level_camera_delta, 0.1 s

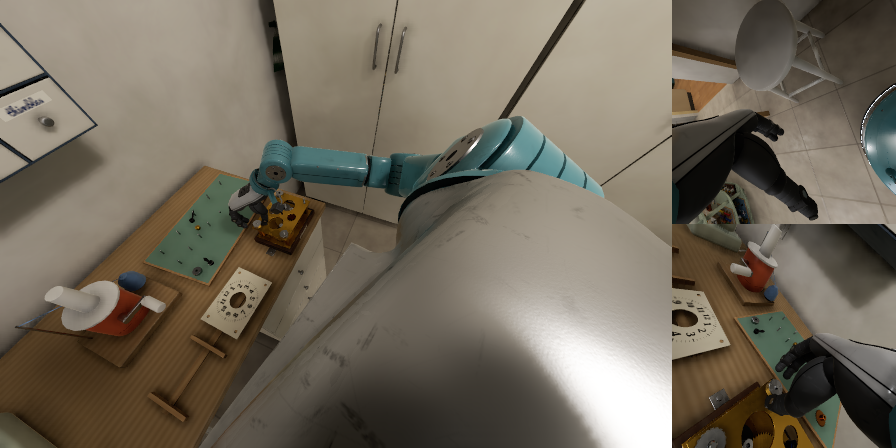R -226 511 350, 0 100 -2, -100 0 0, 36, tips 15 22 125, 24 73 126, 6 72 125. L -203 751 -303, 58 77 -27, 81 -51 28, 96, tips 15 12 123, 21 -106 124, 4 -106 125. Base. Camera 1362, 0 83 56, 100 0 0

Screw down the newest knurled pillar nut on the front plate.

R489500493501500501490t500500500i500500500m501500500 L500500500 B500500500
